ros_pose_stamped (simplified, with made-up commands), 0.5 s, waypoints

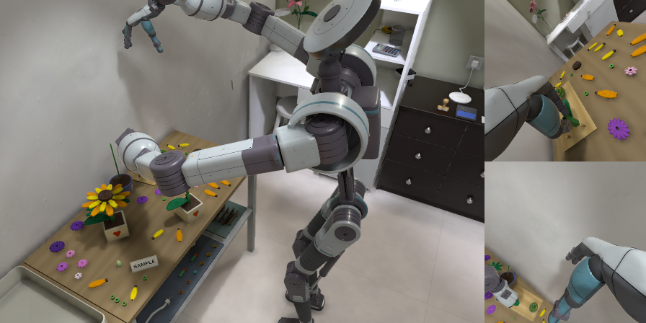R 805 -133 633, 0 0 -100, 100 0 0, 119, tips 21 -14 152, 30 130 154, 6 130 155. L 811 -17 108, 20 -1 -98, 9 100 1, 1, tips 22 -42 153, 24 -74 155, 9 -54 89. Base. Camera -27 1146 1271, 24 -73 -64, -95 -31 0
right_pose: {position: {x: 0.8055, y: -0.1333, z: 0.6326}, orientation: {x: -0.707, y: -0.708, z: -0.001, w: 0.001}}
right_gripper: {position: 0.1190}
right_thumb: {thumb_x: 0.0213, thumb_y: -0.0136, thumb_z: 0.1519}
right_index: {index_x: 0.0299, index_y: 0.1296, index_z: 0.1536}
right_middle: {middle_x: 0.0058, middle_y: 0.1303, middle_z: 0.1545}
left_pose: {position: {x: 0.8106, y: -0.0170, z: 0.1084}, orientation: {x: 0.043, y: 0.994, z: 0.000, w: 0.101}}
left_gripper: {position: 0.0013}
left_thumb: {thumb_x: 0.0215, thumb_y: -0.0422, thumb_z: 0.1530}
left_index: {index_x: 0.0238, index_y: -0.0736, index_z: 0.1553}
left_middle: {middle_x: 0.0087, middle_y: -0.0543, middle_z: 0.0886}
base: {forward: 0.0000, left: 0.0000, turn_left: 0.000}

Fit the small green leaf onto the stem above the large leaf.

right_pose: {position: {x: 0.8053, y: -0.1332, z: 0.6326}, orientation: {x: -0.706, y: -0.708, z: -0.001, w: 0.001}}
right_thumb: {thumb_x: 0.0212, thumb_y: -0.0135, thumb_z: 0.1519}
right_index: {index_x: 0.0300, index_y: 0.1295, index_z: 0.1536}
left_pose: {position: {x: 0.6851, y: 0.0469, z: 0.2229}, orientation: {x: 0.146, y: 0.984, z: -0.026, w: 0.102}}
left_gripper: {position: 0.0000}
left_thumb: {thumb_x: 0.0215, thumb_y: -0.0452, thumb_z: 0.1530}
left_index: {index_x: 0.0248, index_y: -0.0696, index_z: 0.1543}
left_middle: {middle_x: 0.0087, middle_y: -0.0543, middle_z: 0.0868}
base: {forward: -0.0001, left: 0.0001, turn_left: 0.000}
